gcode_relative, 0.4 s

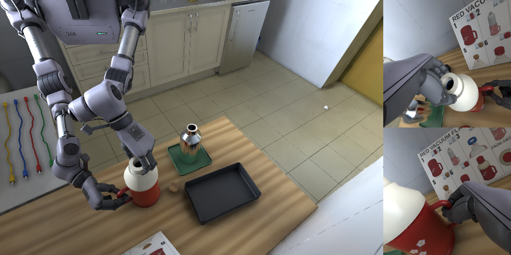R 712 116 88, 3 91 -42, 100 -3 0, 0, tips 15 45 123, 21 52 125, 5 48 124, -12 43 56, -28 40 51. L 673 182 225, 0 -1 -100, -71 -70 1, 49, tips 14 -14 125, 23 -79 125, 5 -78 125, -12 -42 56, -28 -40 51. Base. Camera 1031 241 776, -65 18 -74, 19 98 7

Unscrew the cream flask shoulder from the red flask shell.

T2 G91 G1 X0.0 Y-1.2 Z-0.5 A-0.4 B0.1 C38.9 S34.5
